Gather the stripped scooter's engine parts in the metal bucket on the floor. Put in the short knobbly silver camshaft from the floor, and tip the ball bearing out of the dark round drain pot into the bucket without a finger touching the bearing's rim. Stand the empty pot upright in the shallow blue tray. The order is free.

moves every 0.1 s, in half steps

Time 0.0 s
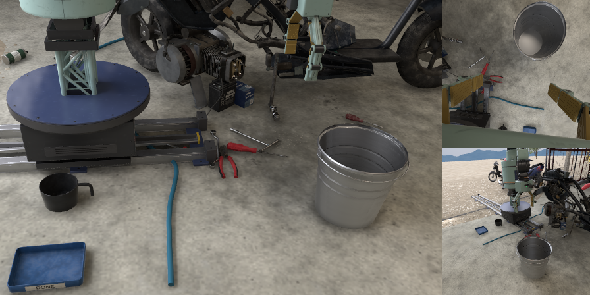C535 R563633549500600500518500402176e535434558

hold
B503500500
B512500500
B524500500
B536500500
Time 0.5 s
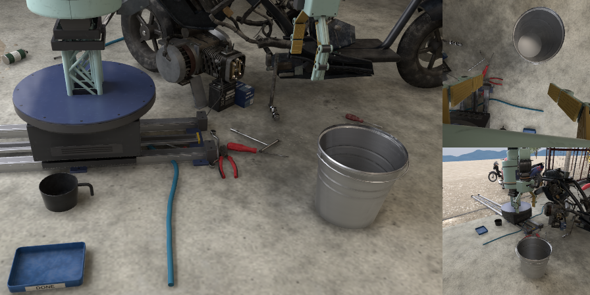C535 R567633550501600500518500402176e540434559

B546500500
B553500500
B558500500
B560500500
B560499499
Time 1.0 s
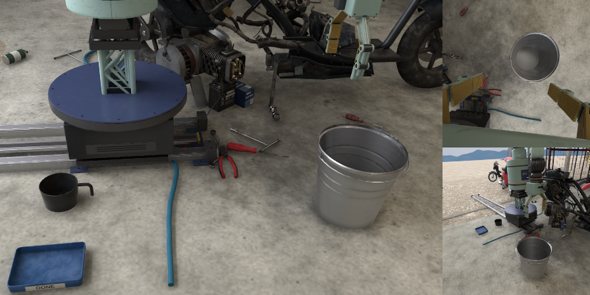C535 R599633555500600500518500402176e569434564

B557499499
B551500500
B543500500
B534500500
B523500500
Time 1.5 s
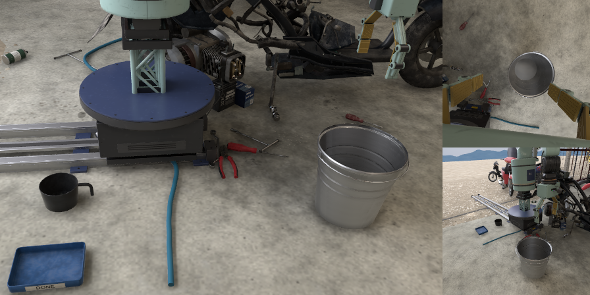C535 R623634559500600500517500402176e595434568

hold
hold
hold
hold
hold
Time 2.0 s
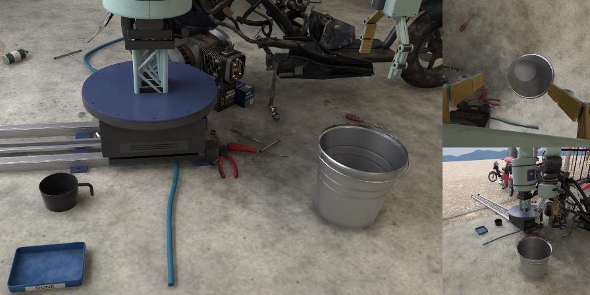C535 R624633559500600500518500402176e597434569

hold
R500506500e500508500
R500520500e500520500
R500534500e500534500
R500534500e500534500
R500522500e500522500
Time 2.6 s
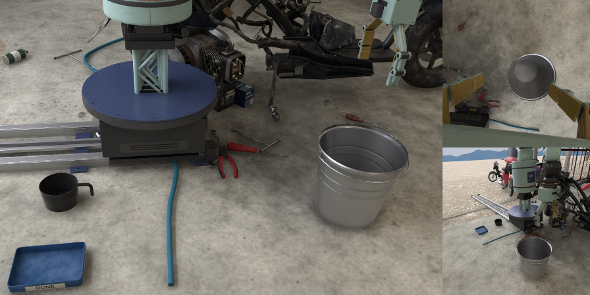C535 R624640559500600500518500402176e597441569

hold
hold
hold
hold
hold
R492512522500492500460
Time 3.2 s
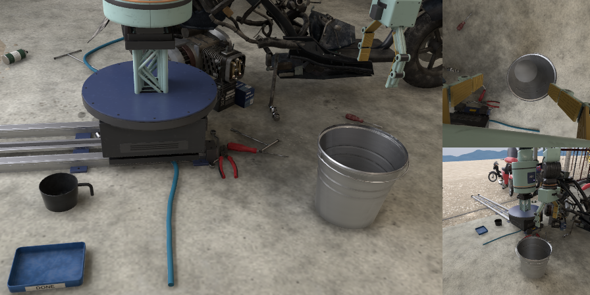C535 R624640559500600500518500402176e597441569

R483526545500484500460
R476538565498480501460
R474542574500476503460
R473546583501472502460
R469548584501472502460
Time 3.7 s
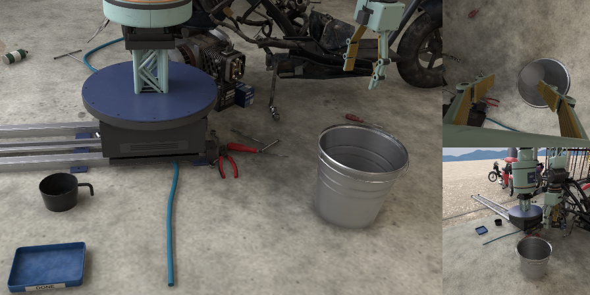C535 R619649574499600500534500406127e603449581

R469548584501472502460
R468544582501474502460
R465548585501472502474
R463550586500470500500
R461552590500470500500
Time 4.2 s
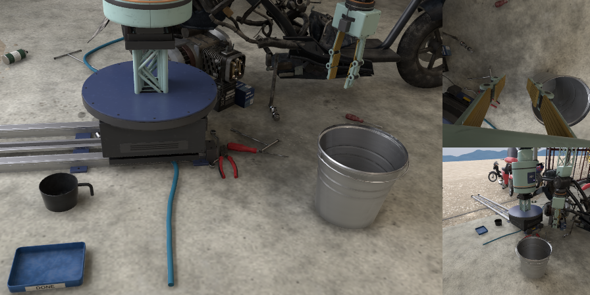C535 R609664600497600500561502421065e610461600

R463550592500470500500
R465552592501468502500
R464552591503470500500
R466552589503470500500
R464552591503470500500
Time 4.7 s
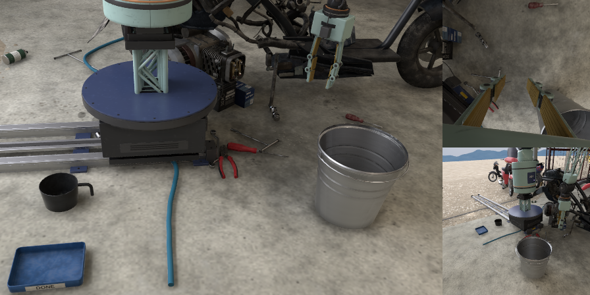C535 R600676623497600499579502439065e613476627

R463552589503468500500
R463552589504468499500
R463552589504470499500
R463554589504470499500
R463554589503470497500
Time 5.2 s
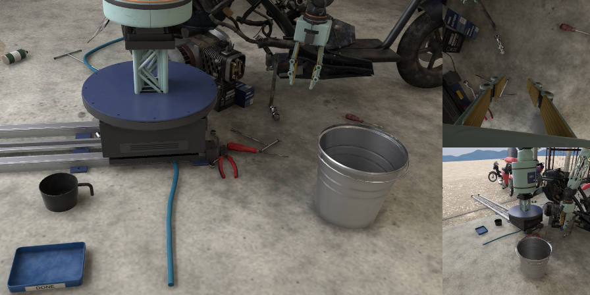C535 R590691647497600498594502465065e610492655

R463556586503470497500
R463558586503470497500
R463560584504470499500
R465564579504470499500
R467572575503472497500
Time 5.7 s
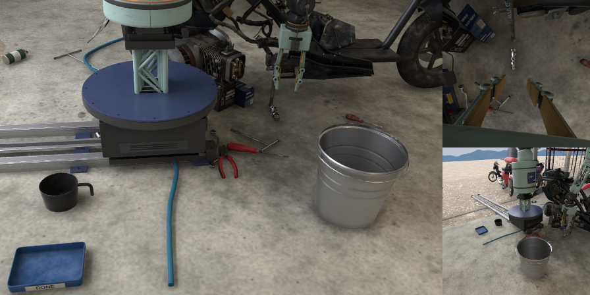C535 R579707671499600498600501493065e601509683

R474574562503478497500
R482572544504484499500
R491564523504492499500
R498552507
R502530499
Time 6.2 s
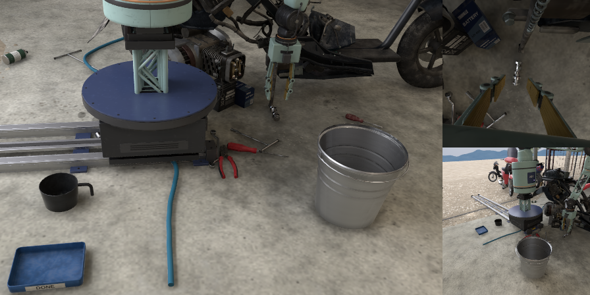C535 R574727684499600499600501509065e593526694

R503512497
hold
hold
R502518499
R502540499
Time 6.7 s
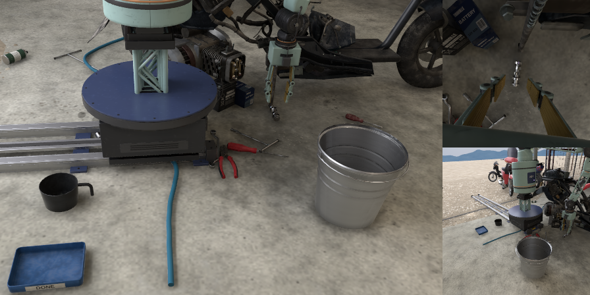C535 R574729683500600500600500509065e593529693

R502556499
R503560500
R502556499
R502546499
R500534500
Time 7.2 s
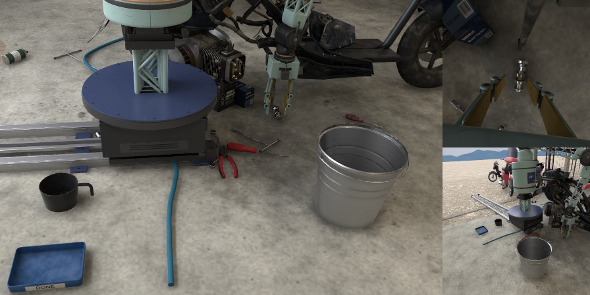C535 R575745683499600500600501509065e590544691

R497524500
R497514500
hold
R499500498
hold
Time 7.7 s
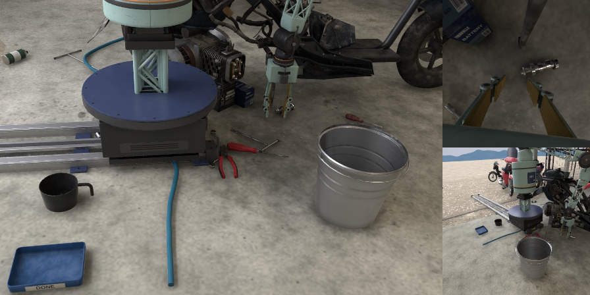C535 R574748683500600500600500509065e589547690

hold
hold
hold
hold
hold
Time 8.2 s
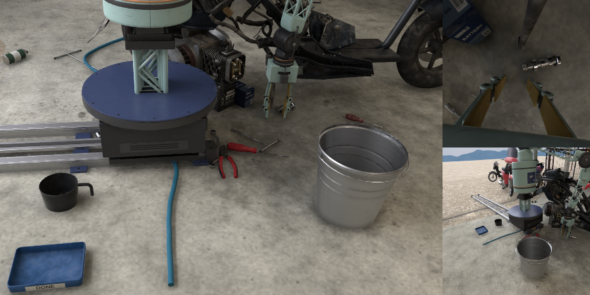C535 R574748683500600500600500509065e589547690

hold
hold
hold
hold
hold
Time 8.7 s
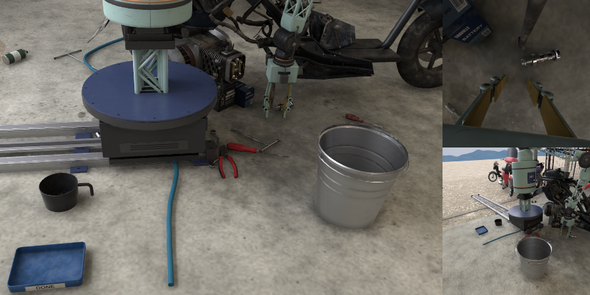C535 R575748683500600500600500509065e589547690

hold
hold
hold
R500474500500500500540
R501448502502500499540
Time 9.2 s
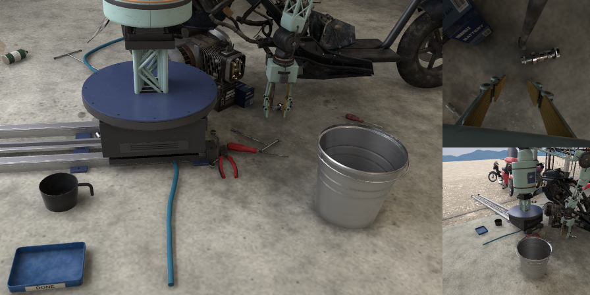C535 R574747683500600500600500509065e589545691

R509450511507494502540
R513472518512488505540
R518486521515486506540
R519494523516484507527
R519500523518484506500
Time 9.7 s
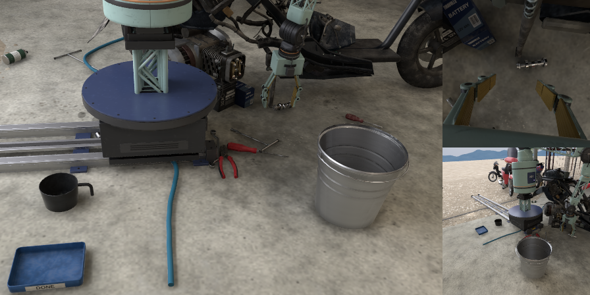C535 R578739688497599510598501519125e594537686

R518502521518484506500
R517502523519484507500
R518502521521486506500
R518502521519486504500
R519504523519484504500
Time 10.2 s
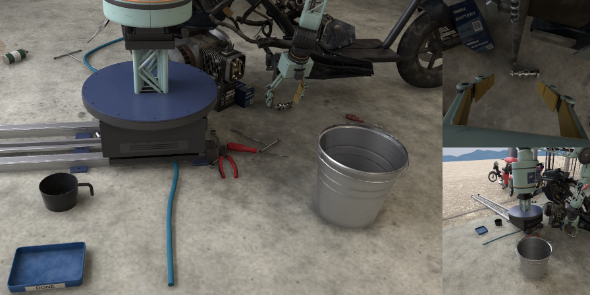C535 R583739694490597524594502533126e598539676

R519506526519484504500
R519508526519484504500
R514520525517488504500
R502536524511492504500
R495542522
